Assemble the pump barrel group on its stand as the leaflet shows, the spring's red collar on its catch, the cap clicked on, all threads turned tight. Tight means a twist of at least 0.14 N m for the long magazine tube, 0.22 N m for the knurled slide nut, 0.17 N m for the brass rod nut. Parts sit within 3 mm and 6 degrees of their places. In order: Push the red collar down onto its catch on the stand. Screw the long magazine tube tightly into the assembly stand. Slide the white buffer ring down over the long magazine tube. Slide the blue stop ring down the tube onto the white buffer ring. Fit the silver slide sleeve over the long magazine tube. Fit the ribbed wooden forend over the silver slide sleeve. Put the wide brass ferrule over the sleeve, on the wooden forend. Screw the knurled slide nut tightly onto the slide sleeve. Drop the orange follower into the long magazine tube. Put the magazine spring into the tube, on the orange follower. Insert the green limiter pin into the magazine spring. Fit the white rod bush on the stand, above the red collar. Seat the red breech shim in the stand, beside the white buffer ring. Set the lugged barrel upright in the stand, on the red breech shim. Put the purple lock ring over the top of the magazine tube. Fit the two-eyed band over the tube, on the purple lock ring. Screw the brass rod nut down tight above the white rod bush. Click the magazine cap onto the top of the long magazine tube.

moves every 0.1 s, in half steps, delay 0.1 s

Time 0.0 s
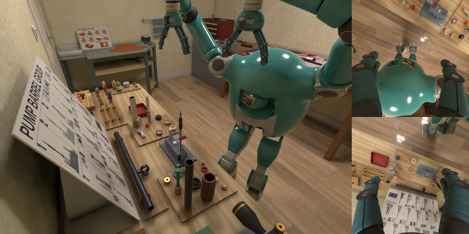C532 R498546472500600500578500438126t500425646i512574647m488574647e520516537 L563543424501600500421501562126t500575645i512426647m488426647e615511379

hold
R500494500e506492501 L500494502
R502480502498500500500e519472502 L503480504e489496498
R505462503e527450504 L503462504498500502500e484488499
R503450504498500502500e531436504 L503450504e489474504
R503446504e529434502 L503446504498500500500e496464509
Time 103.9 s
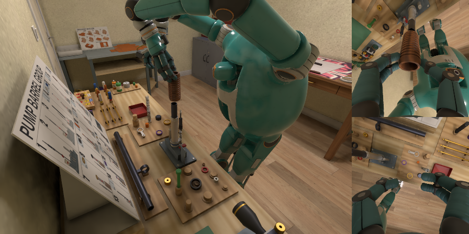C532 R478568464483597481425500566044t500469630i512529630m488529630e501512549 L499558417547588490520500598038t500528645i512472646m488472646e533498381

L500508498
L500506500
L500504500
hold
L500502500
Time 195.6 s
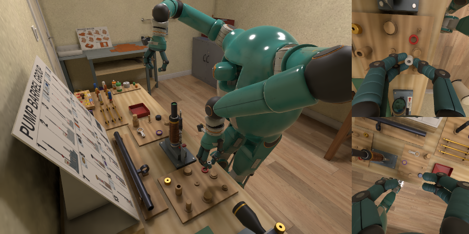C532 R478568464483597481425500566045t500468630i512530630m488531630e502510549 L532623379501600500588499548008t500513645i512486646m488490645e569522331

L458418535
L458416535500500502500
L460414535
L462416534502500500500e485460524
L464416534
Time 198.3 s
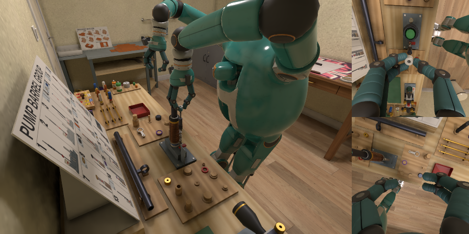C532 R478568464483597481425500566045t500468630i512530630m488531630e502510549 L507584405500600500588500548008t500513645i512486646m488490645e552504349

L500526500
L500528500
L500526500
L500524500i500509497m500502500
L500520500t500495498i500507498m500501500
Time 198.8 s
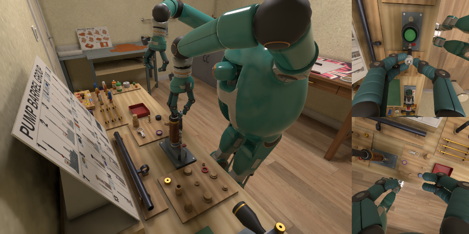C532 R478568464483597481425500566045t500468630i512530630m488531630e502510549 L507591405500600500588500548008t500513645i512486646m488489646e550507349

L502512500t500498500i500502500
Lt500501500i500499500m500499500
Lt500502500i500498500m500498500
Lt500503500i500497500m500496500
Lt500504500i500496500m500495500
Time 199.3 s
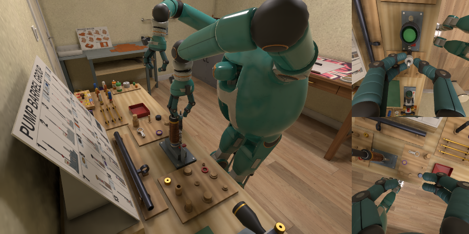C532 R478568464483597481425500566045t500468630i512530630m488531630e502510549 L508592405500600500588500548012t500515646i512483647m488487646e549508349

hold
Lt500504499i500499499m500497500
Lt500503500m500497501
Lt500502500
hold
Lm500499500
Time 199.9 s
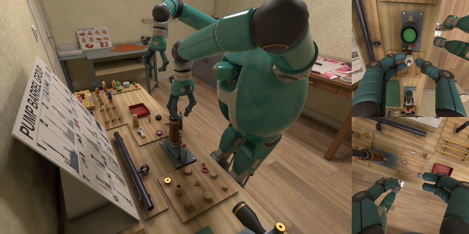C532 R478568464483597481425500566045t500468630i512530630m488531630e502510549 L508592405499600500588500548022t500520645i512481647m488481647e549508349

Li500500501
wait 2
Lt500503501i500497501m500497501
Lt500516505i500484504m500484504
Lt500535505i500469503m500467504
Lt500543501i500454500m500453500
Lt500538496i500463497m500463497
Li500473495m500474495
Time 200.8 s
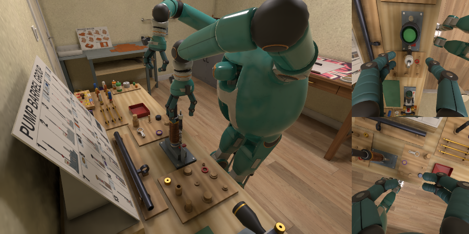C532 R478568464483597481425500566045t500468630i512530630m488531630e502510549 L508592405500600500588500548096t500557650i512445651m488444651e549508349

Lt500514496
hold
hold
R493498514496500499500 L501508477502492500500t500491500i500508500m500508500
R486496530491500496500 L507516454504486501500t500487500i500512500m500512500e532510469
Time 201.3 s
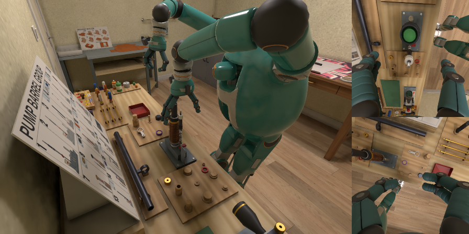C532 R478568464484597480425501566045t500468630i512530630m488531630e503510550 L508592405499600501588500548126t500576645i512427646m488427647e550508347

R483496538487500495500 L517528437504480501500i500512500m500511500e546514458
R482494543487500495500 L532542428504476499500t500491499i500511499m500510499e555522452
R485494538489500494500 L546554435504474499500t500493500i500511500m500511500e558524453
R488498529491500494500 L554564448502476500500t500494500i500512500m500511500e548526463
R492500518493500497500 L554574464498482500500t500494500i500512500m500512500e529528473
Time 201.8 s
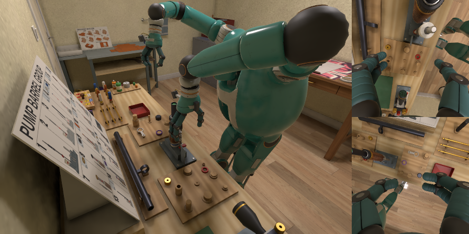C532 R473567474488595470425512565045t500468630i512530630m488531630e508514562 L516603388499600504575498566096t500559646i512446647m488445647e564514336

L549582480496486501500t500493500i500512495m500511497e505532487
L542588493494490499500t500492500i500512491m500511493
L535594501494492499500t500492500i500513485m500513486
L528594506494494501500t500491497i500511488m500512486
L525592511494494501500t500491494i500510493m500511491
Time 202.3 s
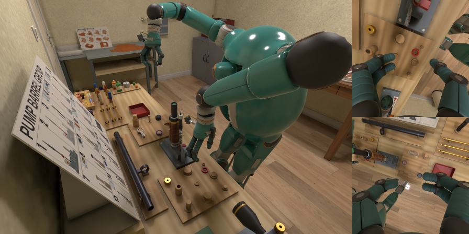C532 R473567475489594468425513565045t500468630i512530630m488531630e509514563 L528627385499600499568501574065t500548646i512467635m488465637e559525334

L519572510t500491490i500503497m500508496
R500500500500500498500 L514550507498498500500t500489487i500505499m500504499e472534512
L507526505t500489490i500503500m500503500
L502512502t500491493
Lt500493497
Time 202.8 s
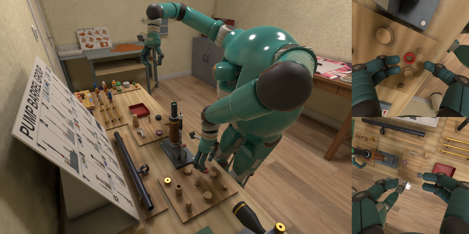C532 R473567475490594468425514565045t500468630i512530630m488531630e508515563 L532641387498600497566504575040t500531631i512474630m488474631e553534336

Lt500504504i500502499m500502499
Lt500500502i500505498m500505498
Lt500498499i500501500m500501500
Li500499501m500499501
Lt500497498
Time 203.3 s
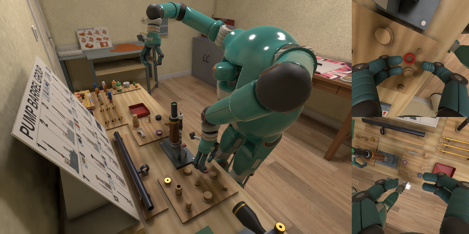C532 R473567475490594468425514565045t500468630i512530630m488531630e508515563 L532642387498600497566504575034t500528630i512477630m488477630e553534336

hold
Lm500499500
L500504500
L502516498498500500500
L502524498
L502524498
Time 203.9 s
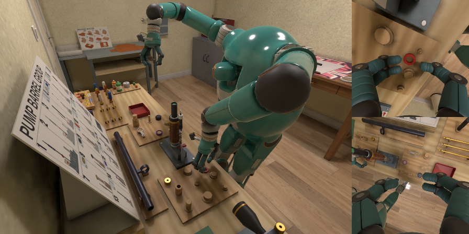C532 R473567475490594468425514565045t500468630i512530630m488531630e508515563 L532643386498600496566504575034t500526629i512476631m488475631e552535337

L500522498
L500520498
L500516500
hold
hold
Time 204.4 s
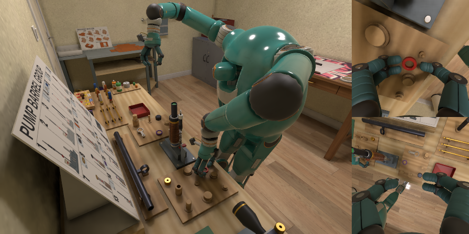C532 R473567475490594468425514565045t500468630i512530630m488531630e508515563 L532649386498600496566504575033t500526629i512476631m488475631e551539337

Lt500497501i500504500m500504500
Lt500495501i500505500m500505500
Li500505500m500505500
Li500505500m500505500
Lt500497500i500504500m500505500
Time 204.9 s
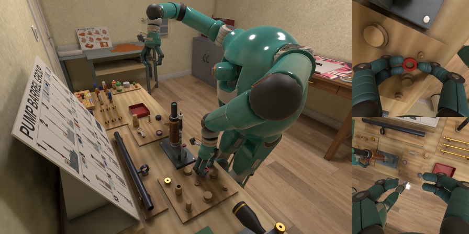C532 R473567475490594468425514565045t500468630i512530630m488531630e508515563 L532649386498600496566504575025t500522629i512481631m488480631e551539337

hold
Lt500500499i500501499m500501499
Lt500497498i500503498m500503498
Lt500494497i500505497m500505497
hold
Lt500492498i500507498m500506498
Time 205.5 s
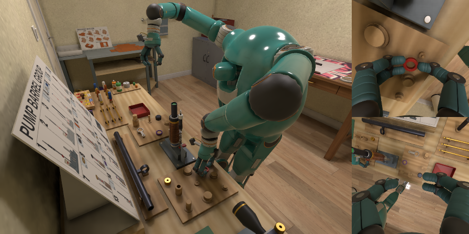C532 R473567475490594468425514565045t500468630i512530630m488531630e508515563 L532649386498600496566504575021t500521629i512483630m488483630e551539337

hold
Lm500507498
Lt500493497m500507497
Li500507497
hold
L500490500
L499476504498500500500
L498460519491500504500
L496450540485500507500
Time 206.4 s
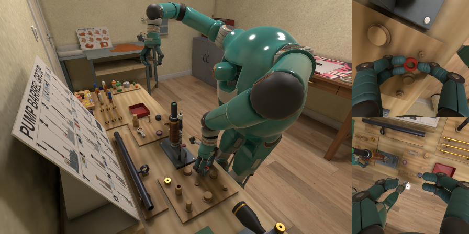C532 R473567475490594468425514565045t500468630i512530630m488531630e508515563 L532645387497600494566506575021t500521629i512483631m488483631e550537338

L493446563480502510500e431484561
L489444584473504510500
L483452595473506508500
L478466601477508505500
L472474600480510500500
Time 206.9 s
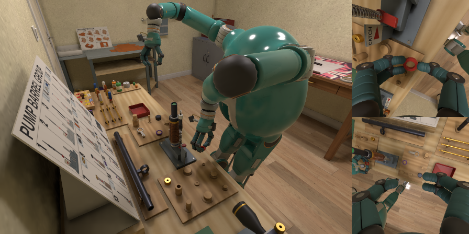C532 R473567475490594468425514565045t500468630i512530630m488531630e508515563 L528631407489596473567527569021t500521629i512483631m488483631e527534364

L465478597481512498500
L452478594483514495500e461490618
L442476586486516491500
L428470568489518486500
L416466548494518483500
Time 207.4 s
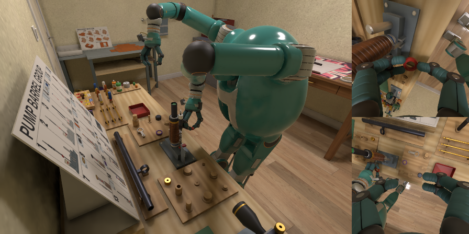C532 R473567475490594468425514565045t500468630i512530630m488531630e508514563 L515624431489591460577534554021t500521629i512483631m488483631e517532392

L411464515504516479500
R500500500 L415468483515514476500
L437484462522510479500
L466500454525506483500
L488516464518502490500
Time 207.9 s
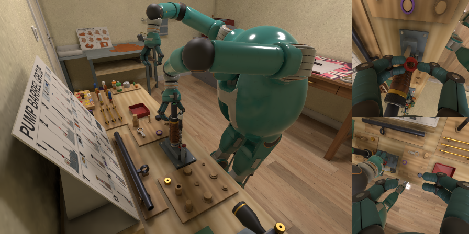C532 R473567475490594468425514565045t500468630i512530630m488531630e509515563 L495618430503595470588512547021t500521629i512483631m488483631e520533382

L499526478507500496500
L502524491
L502516498
L500508500
L500506500
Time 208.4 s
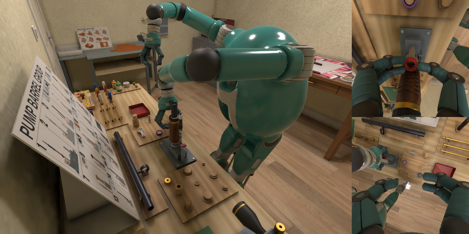C532 R473567476490594468425514565045t500468630i512530630m488531630e509515563 L495623426506597476588506547021t500521629i512483631m488483631e520536378

L500506500
hold
L500502500
hold
hold
L502504498
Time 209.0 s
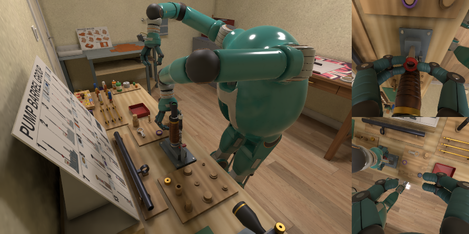C532 R473567475490594468425514565045t500468630i512530630m488531630e508515563 L495624426506597476588506547021t500521629i512483631m488483631e520537379

L502508498502500498500
L502510498
L500510500
hold
hold
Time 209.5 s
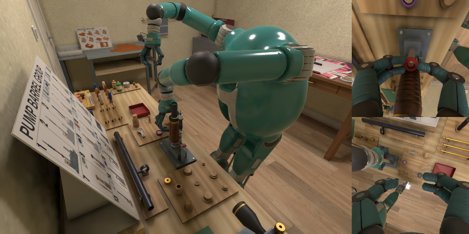C532 R473567475490594468425514565045t500468630i512530630m488531630e508515563 L495626426507597476588505547021t500521629i512483631m488483631e520538378

L500500500
hold
L500502500
L500512500493500497500
L500522500487500495500
L500534500484500493500
L500544500484500493500
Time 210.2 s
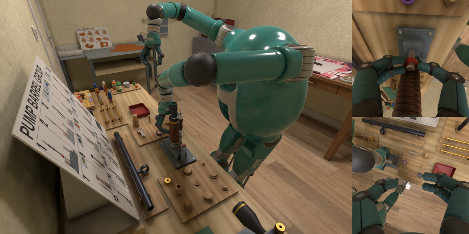C532 R473567475490594468425514565045t500468630i512530630m488531630e509515563 L495630425510594469588506547021t500521629i512483631m488483631e518541384

L502540500
L502532500
L500524500
L500520500t500495498i500506497m500505497
L500512498t500498499i500502499m500502499
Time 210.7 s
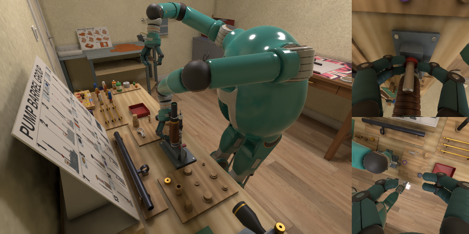C532 R473567475490594468425514565045t500468630i512530630m488531630e509515563 L495638425512593465588506546021t500521629i512483631m488483631e518547388

Lt500501500i500499500m500499500
Lt500502500i500497500m500497500
Lt500503500i500496500m500496500
Lt500504500i500495501m500495500
L500500500t500502500
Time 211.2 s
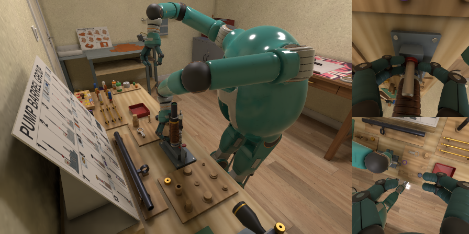C532 R473567475490594468425514565045t500468630i512530630m488531630e509515563 L495639425512593465588506546027t500524629i512481630m488480631e518548388

Li500496501
Li500496501
hold
Li500497501
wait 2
Lt500502502i500499503m500498502
Lt500510510i500488511m500487511
Lt500528517i500469517m500469517
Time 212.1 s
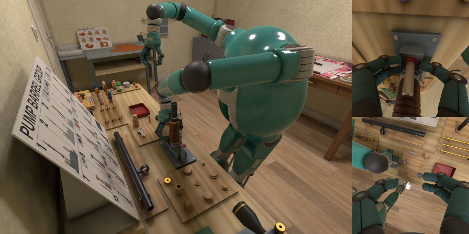C532 R473567475490594468425514565045t500468630i512530630m488531630e509514563 L495639425512593465588506546035t500528632i512477632m488474634e518547388

Lt500540515i500458516m500461514
Lt500538507i500461508m500466506
Lt500523500i500479500
Lt500511498i500488498m500488498
Lt500505499
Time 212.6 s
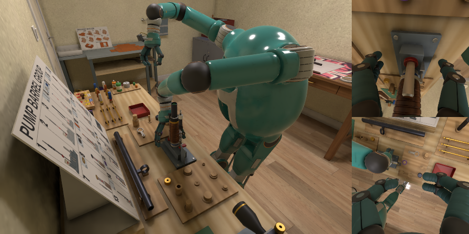C532 R473567475490594468425514565045t500468630i512530630m488531630e508515563 L495639425512593465588506546126t500573646i512430648m488430648e518548388

Li500496499
Lt500491500i500507500m500507500
Lt500488500i500512500m500512500
Lt500489500m500511500
Lt500492499i500510499m500510499
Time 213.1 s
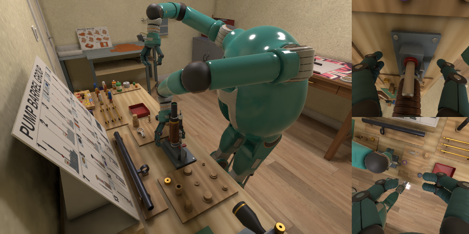C532 R473567475490594468425514565045t500468630i512530630m488531630e509515563 L495639425512593465588506546112t500565646i512436647m488436647e518548388

Lt500493499i500511499m500510499
Lt500494500i500511500m500511500
Lt500494500i500512500m500512500
Lt500493500i500513500m500512500
Lt500492500i500512500m500512500
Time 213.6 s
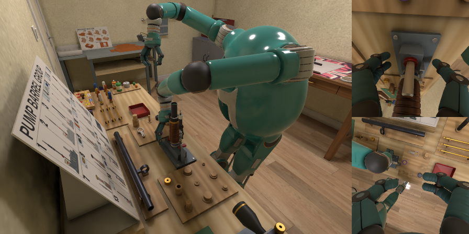C532 R473567475490594468425514565045t500468630i512530630m488531630e509515563 L495639425512593465588506546083t500554646i512454647m488454647e518548388

Lt500492500i500512500m500512500
Lt500492500i500512500m500512500
Lt500491500i500512500m500512500
Lt500491500i500512500m500512500
Lt500489500i500505500m500505500
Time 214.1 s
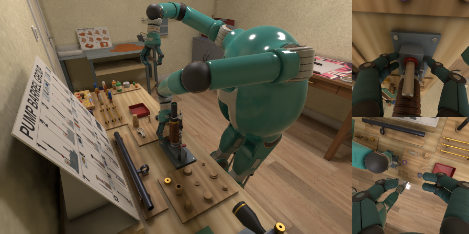C532 R473567475490594468425514565045t500468630i512530630m488531630e508515563 L495639425512593465588506546053t500541646i512471647m488471647e518548388

Lt500488500i500500499
Lt500488500i500499500m500499500
Lt500495500i500501500m500501500
Lt500495498i500509498m500508498
Lt500488496i500516496m500516496
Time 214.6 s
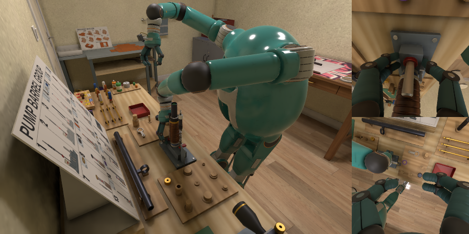C532 R473567475490594468425514565045t500468630i512530630m488531630e509515563 L496639425512593465588506546043t500531646i512471647m488472647e518548388

Lt500480493i500520494m500520494
L495492503500502502500i500518495m500518495
L479474508504502507500t500479493i500518495m500518495
L455458507507502515500t500478493
L423446496507504525500m500509498
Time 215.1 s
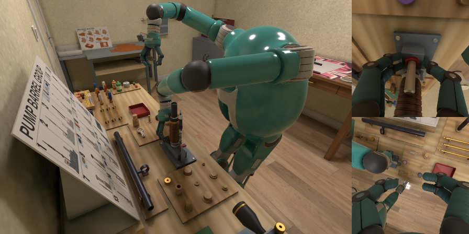C532 R473567475490594468425514565045t500468630i512530630m488531630e509515563 L492635427507594468589509545026t500529645i512484644m488487643e518545387

L406454473506504529500t500478493i500510497m500507498
L411468453506504529500t500505503i500488504m500488504
L429478456503504526500t500512506
L464488475
hold
